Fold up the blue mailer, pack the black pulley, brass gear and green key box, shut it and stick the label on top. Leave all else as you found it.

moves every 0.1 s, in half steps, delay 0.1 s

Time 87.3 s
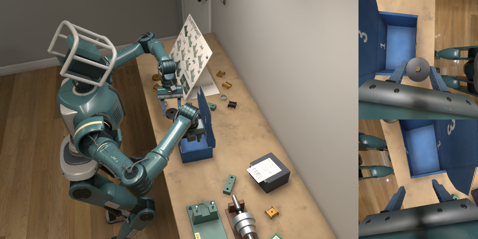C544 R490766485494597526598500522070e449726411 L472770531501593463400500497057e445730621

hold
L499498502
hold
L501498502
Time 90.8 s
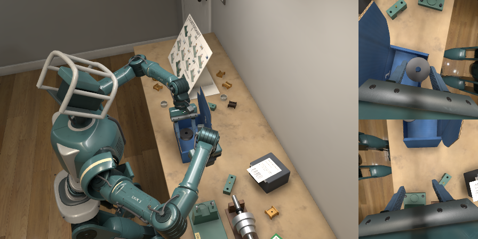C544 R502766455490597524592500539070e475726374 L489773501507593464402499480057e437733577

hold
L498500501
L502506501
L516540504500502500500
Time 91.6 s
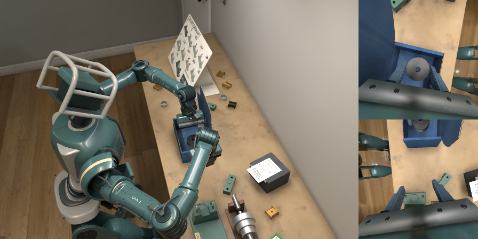C544 R502766455490597524592500539070e475726374 L495788503507593463402500481057e438741577

L500560500
L500530500
L500508500
hold
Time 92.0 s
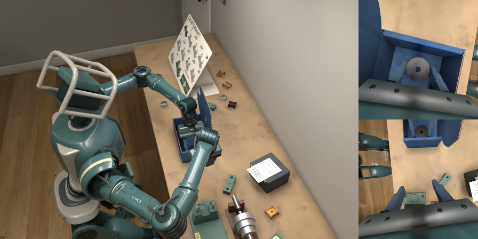C544 R502766455490597524592500539070e475726374 L495801503507593463402500481057e438748577

hold
L500504500500500500515
hold
hold
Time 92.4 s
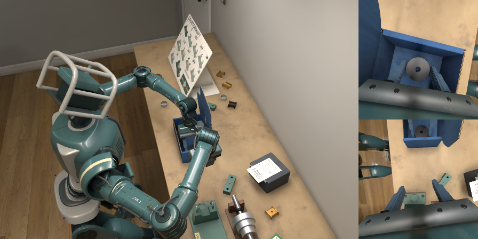C544 R502766455490597524592500539070e475726374 L495802503507593463402500481070e438749577

L498500501
L498476501
L501432502
L498396501
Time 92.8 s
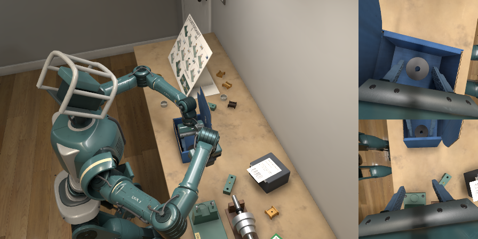C544 R502766455490597524592500539070e475726374 L495798503507593463402500481072e438748577

L491388498e499440498
L479400506e488442509
L463424525502500501500
L456454558505498503500
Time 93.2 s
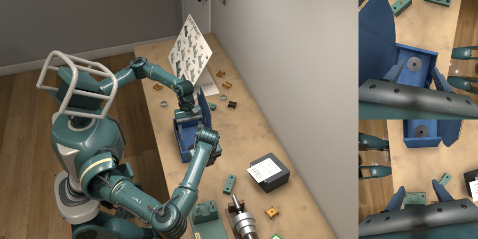C544 R502766454490596524592500539070e475726374 L492777504508593463402500481072e437736578

L458482596507494502500
L463504622509494504500
L463510632511492503500
L463510632509492504500
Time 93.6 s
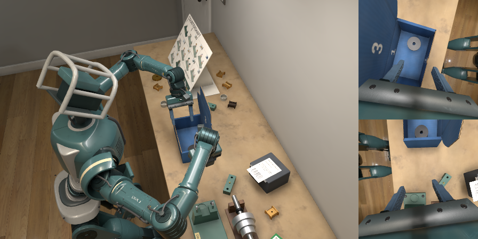C544 R502766455490596524592500539070e475726374 L483773524507595469403500477072e426734589

L463510632509492504500
L463508630512494505500e421502544
L463508630512494505500e426498534
L463508632511492503500
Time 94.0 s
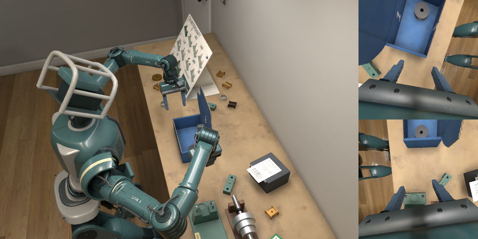C544 R502766455490596524592500539070e475726374 L474775552506597476404499472072e409735601

L463510632509492504500
L463508630509492504500
L463508632512492505500
L465508630511492503500
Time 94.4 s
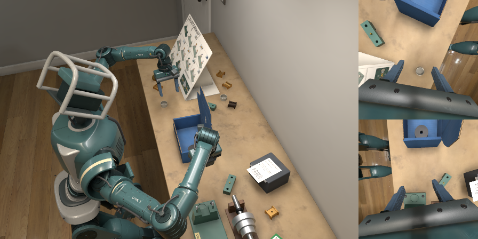C544 R502766455490596524592500539070e475727374 L466777580505598482406499466072e393737606

L465508630511492503500e456498508
L463506632511492503500
L463506630511492503500
L463508632511492503500
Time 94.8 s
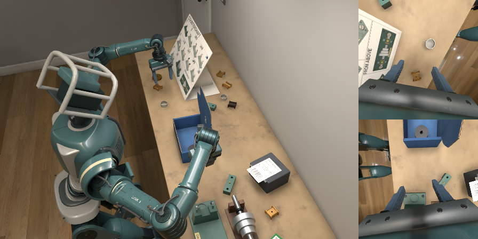C544 R502766455490596524592500539070e475726374 L458778607503599490408499461072e384737608

L463508632511492503500
L465508632511492503500
L465508632511492503500
L471506601509496504500
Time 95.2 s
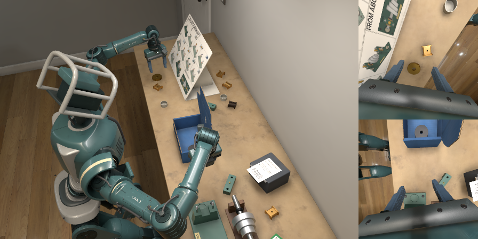C544 R502766455490597524592500539070e475726374 L450780635501600497411500455072e381738608

L487504551505498503500
hold
hold
hold
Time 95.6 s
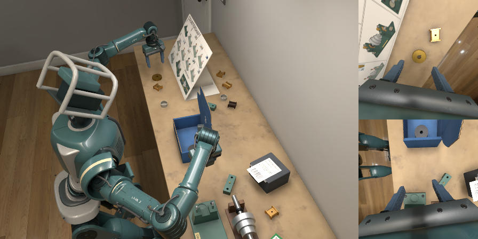C544 R502766454490596524592500539070e475726374 L447780645500600499411500454072e383738608

hold
hold
L501498498
hold
hold
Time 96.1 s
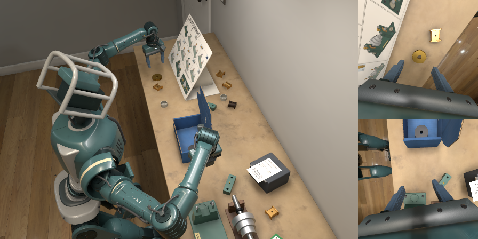C544 R502766455490597524592500539070e475726374 L447780644500600500411500454072e383738608

hold
L495538504500500500508
L491574505
L491592505e482520501
L496588501
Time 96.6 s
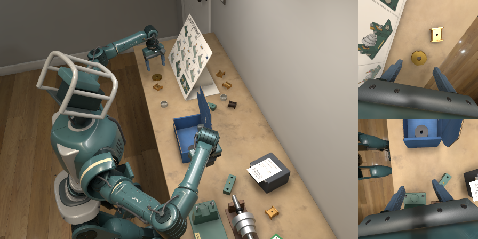C544 R502766454490597524592500539070e475726374 L446788645500600500411500454080e381741608

L498572501
L498550501
L500524500
hold
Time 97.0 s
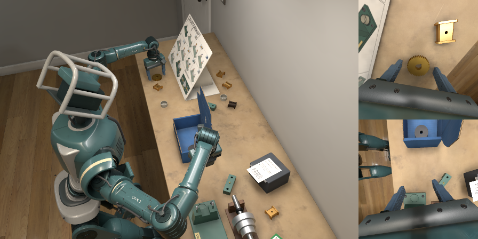C544 R502766455490597524592500539070e475726374 L445803645500600500411500454080e380744608

L502502499
hold
L500502500500500500460
L500502500499500498460
L500502500499500498460
hold
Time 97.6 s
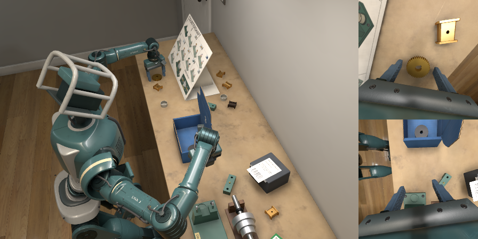C544 R502766454490596524592500539070e475726374 L445804645500600500411500454080e380745608

hold
hold
L502502501502500499460
L504502501502500499460
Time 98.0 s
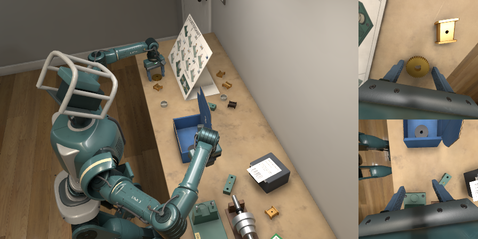C544 R502766454490596524592500539070e475726374 L445804645500600499411499454068e380745608

L504502501499500498460
L502502499499500498490
L500494500499500498490
L500456500500500500490
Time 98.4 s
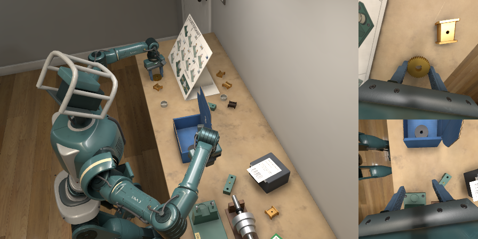C544 R502766454490596524592500539070e475726374 L445804645500600500411500454053e380745608

L502412499
L501388496
L503398489
L512424461500502500500
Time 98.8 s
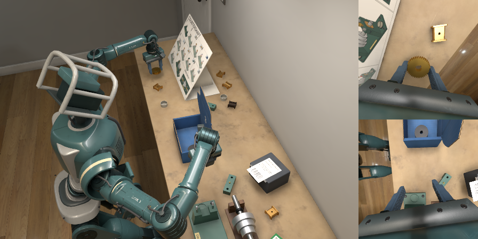C544 R502766454490597524592500539070e475726374 L446786644500600500411500454053e381739608

L523450432500506500500
L532474402500508500500
L539488384500508500500
L543496374500510500500e516490498
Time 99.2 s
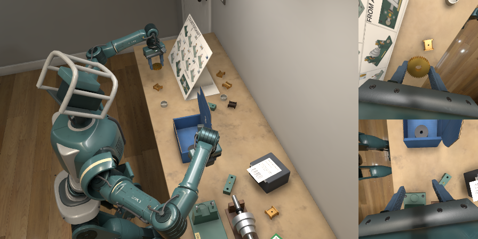C544 R502766455490597524592500539070e475726374 L451777629500600500409500458053e381738608

L543496374498510501500
L541496377498508499500
L541496375498508499500
L541496375498510501500
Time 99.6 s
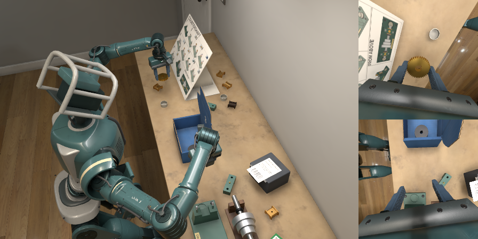C544 R502766455490597524592500539070e475726374 L459777606500600500407500463053e385736608

L541496375498510501500
L541496375500510500500
L541496375500508500500e572484474
L541496375500508500500e578480466
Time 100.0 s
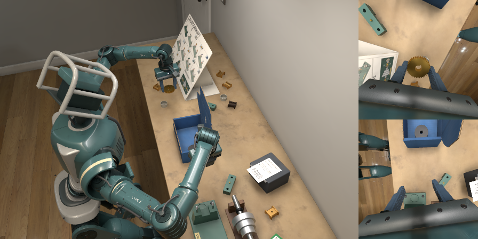C544 R502766455490597524592500539070e475726374 L468776580500600500405500469053e398735605

L541496377498510499500e580484460
L541496375498510501500e584486450
L541496375498508501500
L541496375500510500500
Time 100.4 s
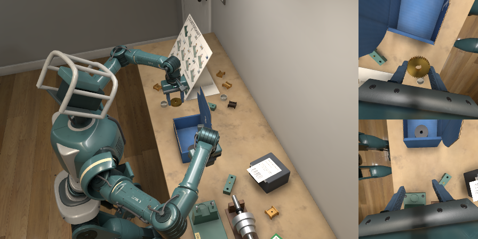C544 R502766455490597524592500539070e475726374 L477775554500600500403500476053e416731596

L538496386499510498500
L524496429
L508498475
hold
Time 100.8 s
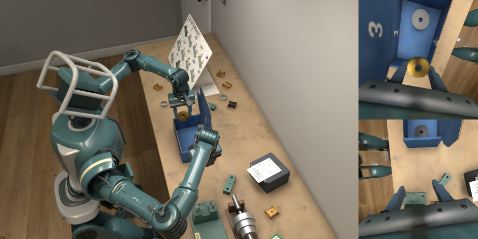C544 R502766454490597524592500539070e475726374 L485775531500600500402500481053e431729583

L499500502
hold
hold
L518538499
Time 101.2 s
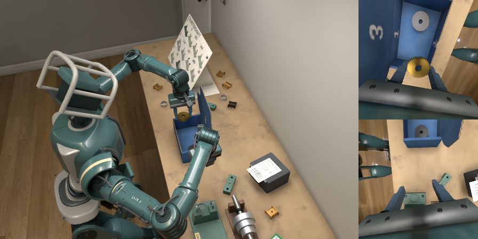C544 R502766455490597524592500539070e475726374 L484775531500600500402500481053e431730583

L534580497
L529606498
L510604499
L500586500
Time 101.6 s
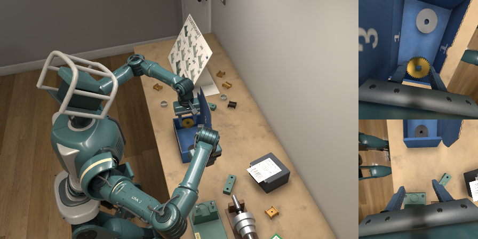C544 R502766455490597524592500539070e475726374 L489789531500600500402500481053e434737582

L500560500
L500532500
hold
hold
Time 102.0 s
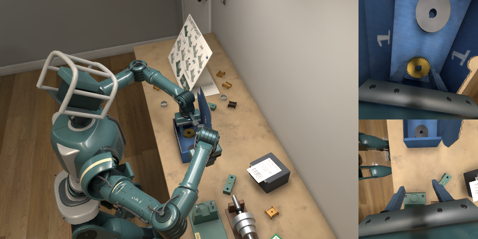C544 R502766455490597524592500539070e475726374 L489803531500600500402500481053e434744582

hold
hold
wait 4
R541500460500522500520 L501500502500500500518
R580500420498544501500 L501492502
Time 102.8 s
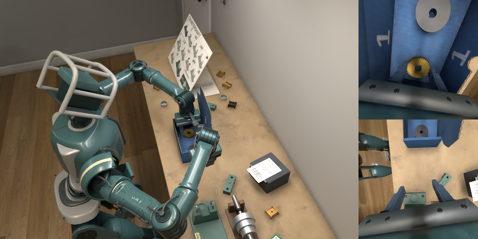C544 R503766454490597524593500538070e475726374 L489803531500600500402500481053e434744582

R597500401498556501500 L500458500
R601500400498556501500 L498420499
R598500403498556501500e489504491 L498402501e498444499
R601502400498556501500e498496499 L496400501
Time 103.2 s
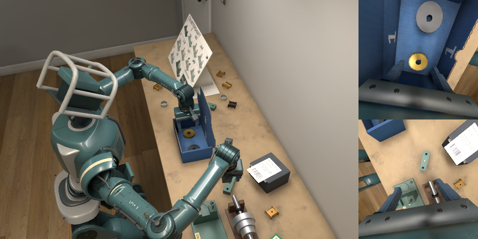C544 R524766434499597525600501499090e471730369 L489792531501600500402501481071e434740582

R601500400498556499500 L480406501
R599500401498556499500 L463420508498498501500
R599500401496556499500 L460442542493494498500
R598500403496554499500 L465468578487490497500
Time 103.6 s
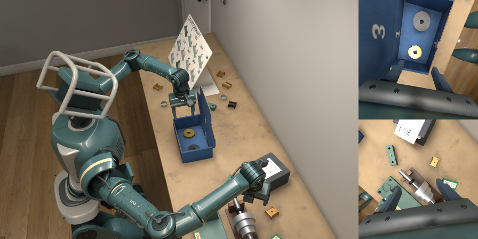C544 R545766413509597523591501459090e472730370 L484773533501600499402501480071e431729584

R594502410496552499500 L469484600485488498500
R588508412498550499500 L470490603484486496500
R564542437498536499500 L472490603484486496500
R536580465498520499500 L471488607482486496500
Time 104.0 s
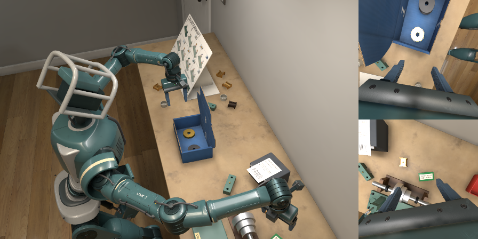C544 R563768394516597517571501429090e480728379 L477769553505599488404501471071e415731597

R517572485 L471486614482486496500
R505530496499502498500 L472488609484486496500
L479492576489490497500
L492498531
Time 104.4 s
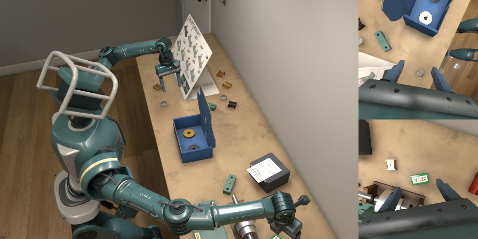C544 R567779391517597515567500425090e482732381 L471767576510597476408500461071e397736605

L501498502
hold
L500500500
hold
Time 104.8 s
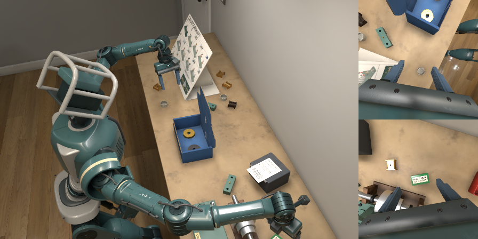C544 R567779391517597515567500425090e482732381 L470766577510596476408500461071e395736606

hold
R501498502 L502502499
R501498502
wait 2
R502538499497504505500
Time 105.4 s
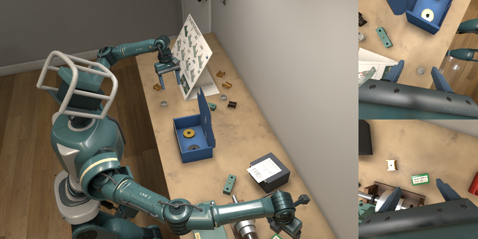C544 R567778392517597515567500425090e482732381 L471767577510596476408500461071e395736606

R504576499492508510500e514516521
R504594499492508508500
R504588499
R500570500499502502500 L498500499
